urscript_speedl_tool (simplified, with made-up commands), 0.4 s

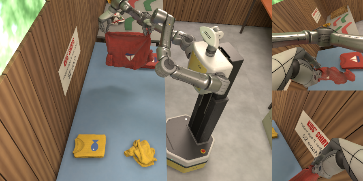R -174 1026 1488, 1 100 -1, -93 0 -37, 0, tips 17 42 135, 25 55 136, 10 58 137, -11 51 132. L 135 1026 1472, -1 100 -1, 53 0 -85, 0, tips 20 -57 129, 27 -66 137, 5 -56 134, -11 -54 131. Base. Camera 1590, 3 74 67, 100 -4 0

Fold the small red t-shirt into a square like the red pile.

right: speedl(in_tool([-0.008, -0.003, 0.033, 0.00, 0.01, 0.00]), a=5)
right: rq_move(255)
right: set_thumb([0.000, 0.000, 0.000])
right: set_index([0.000, 0.000, 0.000])
right: set_middle([0.000, 0.000, 0.000])
right: set_ring([0.000, 0.000, 0.000])
left: speedl(in_tool([0.006, -0.009, 0.034, -0.01, 0.00, 0.00]), a=5)
left: rq_move(255)
left: set_thumb([0.000, 0.000, 0.000])
left: set_index([0.000, 0.000, 0.000])
left: set_middle([0.000, 0.000, 0.000])
left: set_ring([0.000, 0.000, 0.000])
set_base([0.001, 0.003, 0.004])
